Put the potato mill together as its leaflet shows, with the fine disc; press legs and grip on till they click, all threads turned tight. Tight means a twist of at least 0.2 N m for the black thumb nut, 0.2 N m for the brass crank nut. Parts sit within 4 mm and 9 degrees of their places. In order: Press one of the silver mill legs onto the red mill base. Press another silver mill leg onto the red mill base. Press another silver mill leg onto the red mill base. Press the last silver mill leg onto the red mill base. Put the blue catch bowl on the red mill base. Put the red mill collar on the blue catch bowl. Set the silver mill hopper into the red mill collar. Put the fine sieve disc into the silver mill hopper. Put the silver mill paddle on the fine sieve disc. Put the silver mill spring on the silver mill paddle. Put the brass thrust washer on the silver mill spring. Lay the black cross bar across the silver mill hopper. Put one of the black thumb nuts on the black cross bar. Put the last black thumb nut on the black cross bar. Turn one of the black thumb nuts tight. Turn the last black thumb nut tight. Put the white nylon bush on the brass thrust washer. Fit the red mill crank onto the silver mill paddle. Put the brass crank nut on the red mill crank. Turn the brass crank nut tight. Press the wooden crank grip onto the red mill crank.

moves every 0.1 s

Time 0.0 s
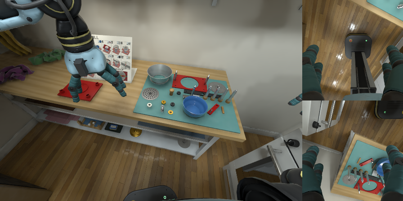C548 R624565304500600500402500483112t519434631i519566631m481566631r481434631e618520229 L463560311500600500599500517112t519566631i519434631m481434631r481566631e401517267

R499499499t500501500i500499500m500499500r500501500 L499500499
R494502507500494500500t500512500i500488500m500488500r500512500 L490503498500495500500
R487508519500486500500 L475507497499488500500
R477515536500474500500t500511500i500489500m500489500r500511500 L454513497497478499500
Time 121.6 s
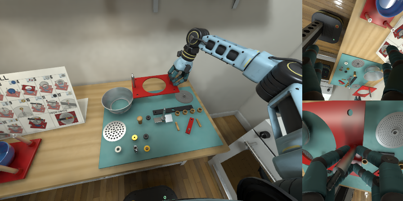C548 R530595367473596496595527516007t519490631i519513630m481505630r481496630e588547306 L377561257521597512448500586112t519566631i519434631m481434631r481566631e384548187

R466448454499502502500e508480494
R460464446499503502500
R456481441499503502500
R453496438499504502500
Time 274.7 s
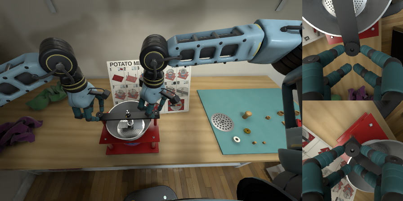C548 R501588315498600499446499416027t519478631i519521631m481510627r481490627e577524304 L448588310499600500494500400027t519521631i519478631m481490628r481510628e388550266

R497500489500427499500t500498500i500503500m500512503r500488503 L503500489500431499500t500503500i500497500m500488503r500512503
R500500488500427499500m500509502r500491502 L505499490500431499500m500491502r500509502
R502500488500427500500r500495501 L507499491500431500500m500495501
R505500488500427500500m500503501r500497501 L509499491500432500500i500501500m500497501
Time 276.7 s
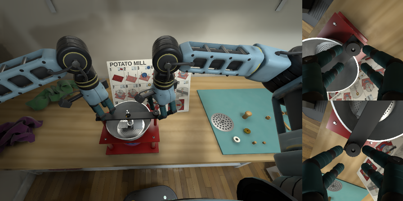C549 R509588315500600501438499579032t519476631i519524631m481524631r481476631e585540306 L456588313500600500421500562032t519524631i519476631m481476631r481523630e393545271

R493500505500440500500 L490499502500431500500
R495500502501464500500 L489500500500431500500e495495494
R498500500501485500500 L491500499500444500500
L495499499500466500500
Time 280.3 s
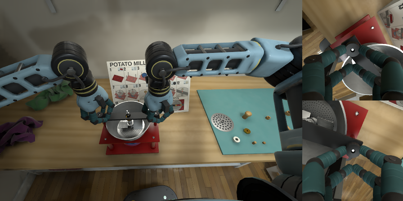C549 R507589308502600500591498541017t518484631i519518631m481506627r481494627e581534306 L457589307501600500552500585018t519517630i519483631m481494628r481506627e391547269

R489499499501572500500 L491499492501573500500
R489499501500571501500 L489499495501573500500
R490499503500571501500 L489499497500573500500
R491499506500572501500e493490499 L489499500500573500500
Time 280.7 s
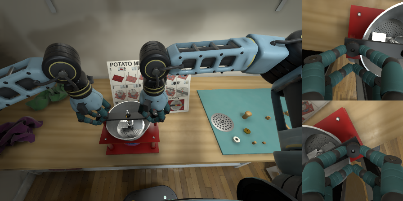C549 R503589308501600499591498458017t518484631i519518631m481506627r481494627e578532307 L453589305501600500599499515018t519517630i519483631m481494628r481506627e389549266

R493499507500572500500e493488498 L490499502500573500500
R495499509501572500500 L490499504500573500500e498500497
R497499509501572500500 L492499506500573500500e497501498
R500499510501572500500 L494499508500573500500
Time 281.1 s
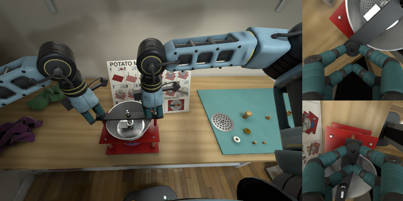C549 R500589312500600499516499401017t518484631i519518631m481506627r481494627e577527306 L449588307500600499567499426018t519517630i519483631m481494628r481506627e388550265

R502499510500572500500 L496499509501573500500
R504499509500571500500 L498499510501573500500
R506499508500572500500 L500499510500573500500
R508499507501572500500 L503499510500573500500e507501508
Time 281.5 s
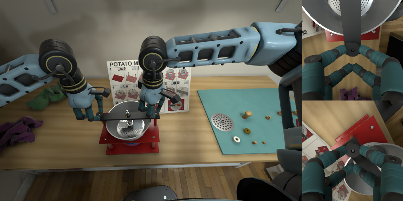C549 R502589315499600499436499423017t518484631i519517631m481506627r481494627e577525305 L448588310500600500487500401018t519517630i519483631m481494628r481506627e389551266

R509499505501568500500 L505499509500569500500e508499509
R506499503501548500500 L504499505500548500500e505498506
R503499501 L503499502500525500500
R501499500500508500500
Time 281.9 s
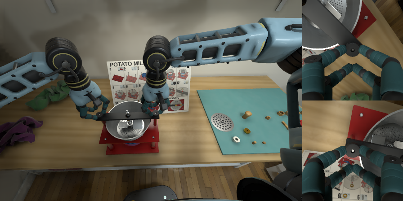C548 R504589317499600501404499473017t518484631i519517630m481506627r481494627e579522303 L449589313499600500432499427018t519517630i519483631m481494628r481506627e390551268

hold
Ri499478490 L500499499
R499499499500496500500t501511496i499483493m500492496r500508496 L500499498500496500500t500489496i500517493m500510495r500491496
R496499498500476500500t500504499i500494498m500497499r500503499 L498499496500477500500t500496499i500506498m500503499r500497499
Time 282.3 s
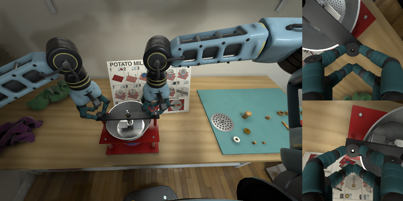C548 R504589317499600501403499476018t518484631i519517630m481506627r481494627e579522303 L449589313499600500430499428018t519517630i519483631m481494628r481506627e390551268

R493499496500452500500t500499500i500501500m500501500r500499500 L497499492500455500500t500501500i500499500m500499500r500501500
R491499493500435500500t499497500i500503500m500503500r500497500e494509506 L496499490500439500500t500503500i500497500m500497500r500503500
R492499491500428500500t500496500i500505500m500505500r500495500e494508505 L497499488500433500500t500505500i500495500m500495500r500505500
R494499490500427500500t500493500i500508500m500512502r500488502 L499500488500432500500t500508500i500493500m500487502r500513502
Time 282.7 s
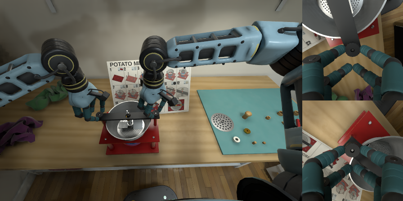C549 R501589315499600500438499422024t518480631i519520631m481508628r481491627e577524305 L448589310500600499484499401024t519520631i519480631m481492628r481509628e389551266

R496500489500427500500t500493500m500513503r500487503 L502500488500431500500t500505500m500486502r500513502
R498500488500427500500t500497500i500502500m500512503r500488503 L504500489500431500500t500502500i500498500m500488502r500512502
R501500488500427500500e500508503 L507499490500431500500e499496499
R504500488500427500500m500505501e501510503 L508499491500432500500m500496501r500504501e501495501
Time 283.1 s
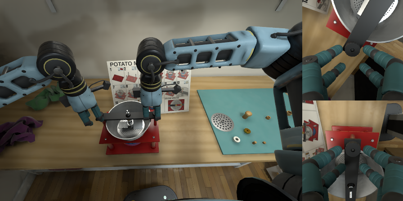C549 R500588311500600499520499402035t518475631i519525631m481521631r481478630e577528306 L449589307500600500562500421033t519525631i519475631m481478630r481522630e388550265

R506500488500427500500r500497501e504510502 L510499493500432500500e502495503
R508500490500427500500e506511502 L511499495500431500500r500502501e504496505
R510500492500427500500e506511501 L511500497500431500500
R511499495500428500500e508510500 L511499499500431500500
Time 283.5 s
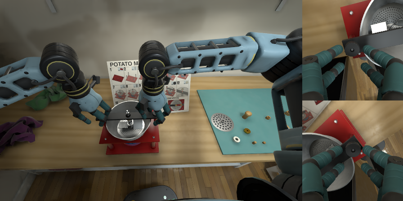C548 R503589308501600499588499453034t518475631i519525631m481524631r481476631e578531307 L452589305500600500600500492033t519525631i519476631m481476631r481524631e389549266

R512500496500428499500e508511500 L511499501500431500500
R512499499500427499500e509509499 L511499504500431500500
R512500501500427500500e510508498 L509500506500432500500
R510499504499427500500 L508500507500432500500
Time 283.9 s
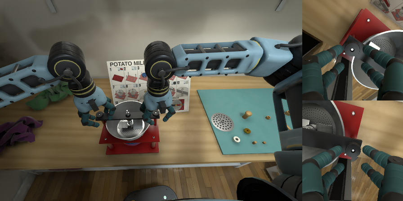C548 R506588308502600500593498537034t518475631i519525631m481524631r481476631e582534306 L456588307500600500574500568033t519525631i519476631m481476631r481524631e391547269

R509500506500427500500 L506499508500432500500
R507500507500427500500 L504499509500431500500
R506500509500427500500 L502499510500431500500
R504499510500427499500 L499500510500431500500
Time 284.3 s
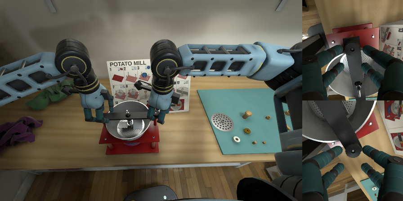C549 R509588310501600501541498591034t518475631i519525631m481524631r481476631e585538306 L457588310500600500511500599033t519525631i519476631m481476631r481524631e393547271

R501499510500427499500e501506501 L497500509500432500500e502495502
R498500510500427500500e497505502 L495500508500432500500
R496500509500427500500e497504502 L493499507500432501500
R494499508500427500500 L491499505500431501500
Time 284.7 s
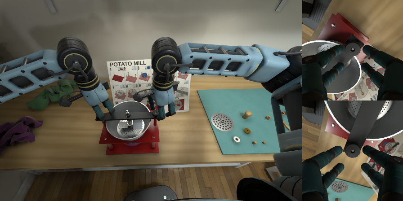C549 R509589314500600501456499590034t518475631i519525631m481524631r481476631e584540306 L456589313500600500435500576033t519525631i519476631m481476631r481524631e393545271

R493499507500431500500 L490499503500431500500
R494500504500452500500 L490499501500431500500
R497500501501475500500 L490499499500435500500
L493500499500454500500
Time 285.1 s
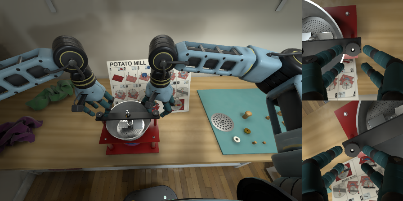C549 R507588317499600501407499537034t518475631i519525631m481524631r481476631e583542307 L452588314500600500400500494033t519525631i519476631m481476631r481524631e392544269

hold
R501499499500500500500
L500499499
hold
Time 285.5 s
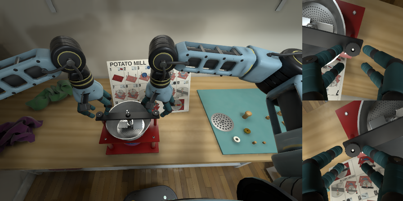C549 R507588317499600502406499535034t518475631i519525631m481524631r481476631e583542307 L451588314500600500404500473033t519525631i519476631m481476631r481524631e391545268

R500500499t500506500i500495500m500494500r500507500 Lt500495500i500506500m500505500r500494500
R500500499500501500500t500512500i500489500m500489500r500511500 L500499498500501500500t500489500i500511500m500511500r500489500
R500500499500502500500t500504500i500497500m500497500r500503499 L500499498500502500500t500496500i500503500m500503500r500497500
R500499499500503500500t500509497i500486496m500486496r500514495 L501499499500503500500t500492498i500514496m500513496r500486496
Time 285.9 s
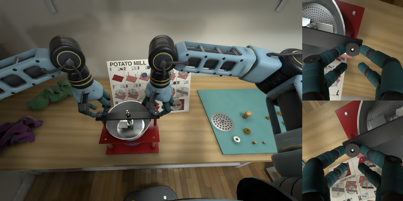C549 R507589317499600501407499536021t518482632i519519631m481517631r481483631e583542307 L451588314500600500403500474021t519518631i519481632m481483631r481517631e391544268

R500499499500504500500t500518491i500472486m500473486r500528485 L501500499500504500500t500482492i500530485m500527486r500472485
R501499499500504500500t500529484i500459473m500460473r500540473 L501500499500504500500t500472484i500542471m500540473r500460472
R501499499500504500500t500529483i500459472r500532476 L500499499500504500500t500472483i500542470r500468475
R501499499500504500500t501530483i500458471m500470477r500530478 L500499499500503500500t500471483i500543469m500530477r500470477
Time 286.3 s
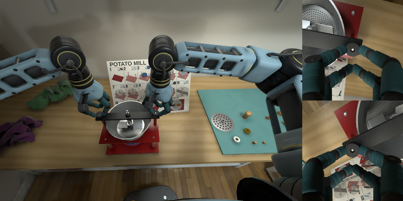C549 R507589316499600501408499540016t518484630i519516630m481505626r481496626e583542307 L451588314500600500402500479016t519516629i519484631m481495626r481505626e391545268

R501499499500507500500 L501499499500507500500t500471484
R503499496500525500500 L505499499501527500500
R505499494500547500500t500529484i500458470r500529477 L508499498501549500500m500529478
R506499491500563500500e506493497 L510499497500565500500e506500506
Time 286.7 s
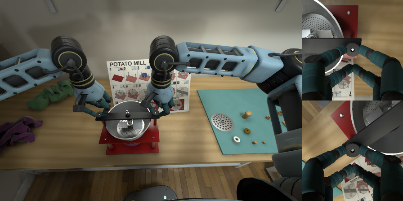C549 R508589316500600502422499562016t519484630i519516630m481505626r481496626e583541307 L453588314500600500400500506016t519516629i519484631m481495626r481505626e392545269

R505499490500569501500e505492497 L511499495500571501500e506500506
R503499488501570500500e503491497 L510499492500573501500e504500506
R501499488500570500500e500494499 L508499490501574500500
R499499488500571500500e497494500 L506499489500574500500
